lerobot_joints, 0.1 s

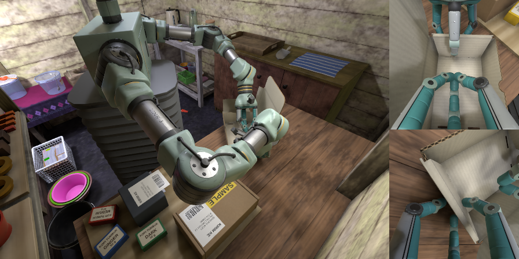R joints 58 61 -72 102 111 -80 36, 461 -290 855, 5 35 -93, 92 35 18, 35, tips 0 -26 146, 22 13 146, -22 12 147. L joints 80 5 -104 80 115 -44 99, 474 -189 887, -8 -64 -77, -91 -27 32, 0, tips 0 8 147, 5 -3 147, -7 -4 147. Torso joints 395. Base. Camera 203 -729 1435, 6 73 -68, 99 -15 -6
{"right_j1.pos": 57.9, "right_j2.pos": 61.4, "right_j3.pos": -72.0, "right_j4.pos": 102.3, "right_j5.pos": 111.1, "right_j6.pos": -80.2, "right_j7.pos": 35.9, "right_grip.pos": 25, "right_thumb_x.pos": 0.0, "right_thumb_y.pos": -25.8, "right_thumb_z.pos": 146.5, "right_index_x.pos": 22.2, "right_index_y.pos": 12.5, "right_index_z.pos": 146.4, "right_middle_x.pos": -22.4, "right_middle_y.pos": 12.5, "right_middle_z.pos": 146.8, "left_j1.pos": 80.2, "left_j2.pos": 4.5, "left_j3.pos": -103.5, "left_j4.pos": 79.5, "left_j5.pos": 114.9, "left_j6.pos": -44.1, "left_j7.pos": 99.1, "left_grip.pos": 0, "left_thumb_x.pos": 0.0, "left_thumb_y.pos": 7.8, "left_thumb_z.pos": 146.9, "left_index_x.pos": 5.4, "left_index_y.pos": -3.5, "left_index_z.pos": 147.4, "left_middle_x.pos": -7.1, "left_middle_y.pos": -3.6, "left_middle_z.pos": 147.1, "t1.pos": 395.2, "forward.pos": 0.0, "left.pos": 0.0, "turn_left.pos": 0.0}

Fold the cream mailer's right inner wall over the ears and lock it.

{"right_j1.pos": 57.8, "right_j2.pos": 61.6, "right_j3.pos": -72.0, "right_j4.pos": 102.9, "right_j5.pos": 110.4, "right_j6.pos": -79.9, "right_j7.pos": 36.8, "right_grip.pos": 23, "right_thumb_x.pos": 0.0, "right_thumb_y.pos": -26.0, "right_thumb_z.pos": 146.4, "right_index_x.pos": 19.0, "right_index_y.pos": 11.8, "right_index_z.pos": 145.2, "right_middle_x.pos": -19.6, "right_middle_y.pos": 13.4, "right_middle_z.pos": 146.0, "left_j1.pos": 78.5, "left_j2.pos": 2.3, "left_j3.pos": -103.6, "left_j4.pos": 76.6, "left_j5.pos": 114.3, "left_j6.pos": -43.8, "left_j7.pos": 98.0, "left_grip.pos": 0, "left_thumb_x.pos": 0.0, "left_thumb_y.pos": 3.5, "left_thumb_z.pos": 144.3, "left_index_x.pos": -1.1, "left_index_y.pos": 0.3, "left_index_z.pos": 143.9, "left_middle_x.pos": -0.7, "left_middle_y.pos": -0.1, "left_middle_z.pos": 143.8, "t1.pos": 395.2, "forward.pos": 0.0, "left.pos": 0.0, "turn_left.pos": 0.0}
